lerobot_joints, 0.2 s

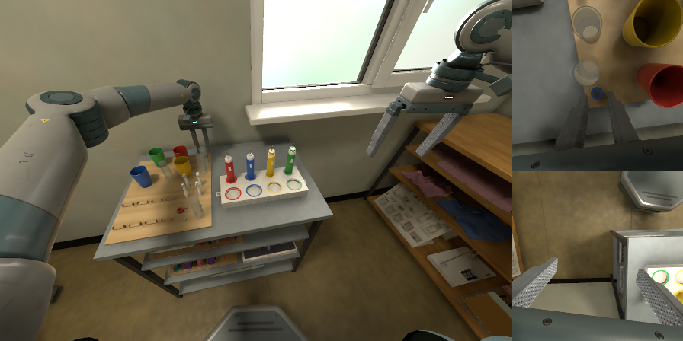R joints 110 65 -85 112 -73 108 -129, 497 -388 1039, 0 0 -100, 0 100 0, 128. L joints 97 24 -108 58 -77 81 -138, 777 233 840, 0 0 -100, -18 98 0, 29. Torso joints 595. Base. Camera 138 -2 1324, 71 -1 -70, -2 -100 0
{"right_j1.pos": 110.3, "right_j2.pos": 64.7, "right_j3.pos": -84.9, "right_j4.pos": 112.4, "right_j5.pos": -72.6, "right_j6.pos": 108.0, "right_j7.pos": -129.1, "right_grip.pos": 100, "left_j1.pos": 96.8, "left_j2.pos": 23.7, "left_j3.pos": -107.7, "left_j4.pos": 57.8, "left_j5.pos": -76.9, "left_j6.pos": 80.6, "left_j7.pos": -137.8, "left_grip.pos": 23, "t1.pos": 595.0, "forward.pos": 0.0, "left.pos": 0.0, "turn_left.pos": 0.0}

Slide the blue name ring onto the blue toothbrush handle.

{"right_j1.pos": 110.3, "right_j2.pos": 64.7, "right_j3.pos": -84.9, "right_j4.pos": 112.4, "right_j5.pos": -72.6, "right_j6.pos": 108.0, "right_j7.pos": -129.1, "right_grip.pos": 100, "left_j1.pos": 96.8, "left_j2.pos": 23.7, "left_j3.pos": -107.9, "left_j4.pos": 58.2, "left_j5.pos": -76.8, "left_j6.pos": 80.5, "left_j7.pos": -137.5, "left_grip.pos": 23, "t1.pos": 595.0, "forward.pos": -0.1, "left.pos": 0.0, "turn_left.pos": 0.0}
